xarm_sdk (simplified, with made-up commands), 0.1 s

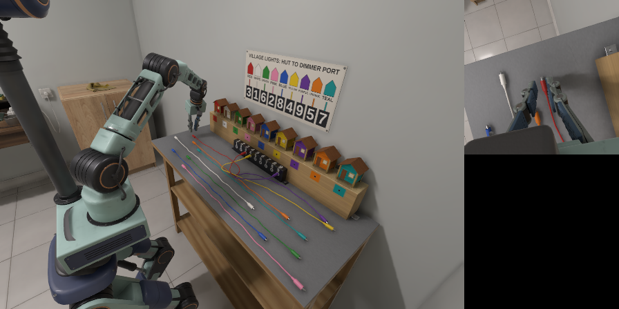R 520 456 63, -1 33 -95, 100 3 0, 21. Base. Camera 51 -600 598, 49 69 -53, 82 -57 2
arm.set_servo_cartesian([520.0, 456.5, 62.5, -179.9, -19.1, 91.8])
arm.set_gripper_position(128)
base.move(0.0, 0.0, 0.0)

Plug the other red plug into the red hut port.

arm.set_servo_cartesian([520.1, 454.7, 58.3, -180.0, -19.3, 92.0])
base.move(0.2, 0.0, 0.0)
